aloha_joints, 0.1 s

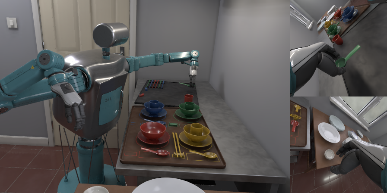R joints 121 116 -63 136 91 -94 38, 331 -466 202, 0 0 -100, 94 -34 0, 48, tips 15 15 124, 21 78 126, 4 78 125. L joints 104 78 -80 51 122 -99 -91, 465 578 90, 0 -1 -100, -36 93 -1, 30, tips 15 -25 124, 21 -69 125, 4 -71 125. Torso joints 158. Base. Camera 839 -991 553, -40 85 -34, 90 44 3
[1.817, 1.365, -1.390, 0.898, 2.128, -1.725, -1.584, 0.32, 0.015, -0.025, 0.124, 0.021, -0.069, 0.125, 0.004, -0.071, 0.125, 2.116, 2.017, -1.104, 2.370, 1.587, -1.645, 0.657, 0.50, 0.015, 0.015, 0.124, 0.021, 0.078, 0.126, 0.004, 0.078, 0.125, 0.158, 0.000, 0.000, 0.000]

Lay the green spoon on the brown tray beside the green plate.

[1.846, 1.377, -1.350, 1.092, 2.120, -1.682, -1.382, 0.16, 0.016, -0.032, 0.122, 0.021, -0.063, 0.124, 0.004, -0.068, 0.125, 2.116, 2.017, -1.105, 2.369, 1.587, -1.644, 0.657, 0.50, 0.015, 0.015, 0.124, 0.021, 0.078, 0.126, 0.004, 0.079, 0.125, 0.158, 0.000, 0.000, 0.000]
